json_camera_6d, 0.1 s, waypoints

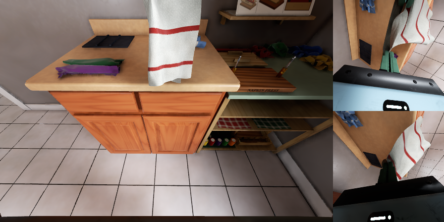R 44 -286 221, -37 15 92, 1 99 -16, 2. L -75 -296 210, 2 12 99, -2 99 -12, 2. Base. Head 0 49. Camera 1157, 0 -66 -75
{"right": {"position": [0.044, -0.286, 0.221], "rotation": [0.929, 0.049, 0.368, 0.009, 0.988, -0.156], "gripper": 0.002}, "left": {"position": [-0.075, -0.296, 0.210], "rotation": [1.000, 0.020, -0.019, -0.023, 0.993, -0.119], "gripper": 0.002}, "base": [0.000, 0.000, 0.000], "head": [0.001, 0.848]}

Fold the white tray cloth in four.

{"right": {"position": [0.043, -0.287, 0.221], "rotation": [0.930, 0.055, 0.364, 0.006, 0.987, -0.162], "gripper": 0.005}, "left": {"position": [-0.075, -0.296, 0.209], "rotation": [1.000, 0.021, -0.018, -0.023, 0.992, -0.124], "gripper": 0.000}, "base": [0.000, 0.000, 0.000], "head": [0.003, 0.848]}
